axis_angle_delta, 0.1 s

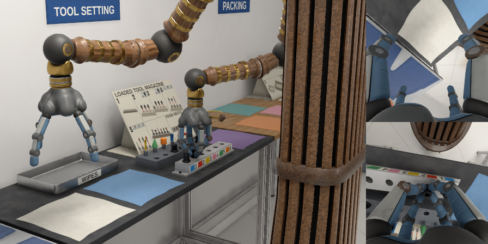R 403 -66 66, 0 0 -100, 58 82 0, 17, tips 0 -16 178, 17 0 178, 0 20 178, -19 0 178. L 438 569 231, 0 0 -100, 0 -100 0, 195, tips 0 110 179, 110 0 179, 0 -110 179, -110 0 179. Base. Camera -584 1523 648, 53 -81 -24, -84 -55 0

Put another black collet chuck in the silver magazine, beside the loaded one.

right position: 0.0 0.0 -0.5; gripper: 0.2; thumb: 0.0 2.4 -1.5; index: -3.4 0.4 -2.5; middle: -0.1 -3.8 -2.8; ring: 3.7 0.0 -2.7
left position: 0.0 0.0 0.0; rotation: 0.29 -0.96 0.01 0.1
base: 0.0 0.0 0.0
